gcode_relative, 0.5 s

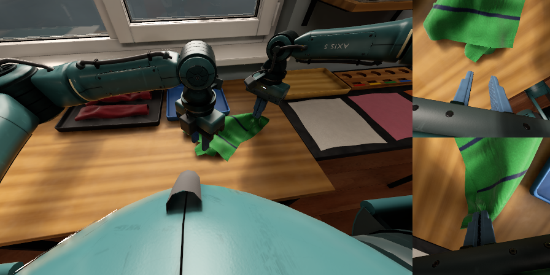R 481 -223 68, -7 7 -99, 76 65 -1, 2. L 355 -17 98, -1 1 -100, -75 -66 0, 29. Base. Head -6 52. Camera 105 -8 432, 62 -6 -78, -10 -99 0

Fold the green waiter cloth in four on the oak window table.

T1 G91 G1 X0.9 Y-0.9 Z-0.2 A4.7 B3.9 C3.1 S0.0
T2 G91 G1 X9.5 Y-71.8 Z-20.5 A0.0 B-0.3 C4.9 S28.6
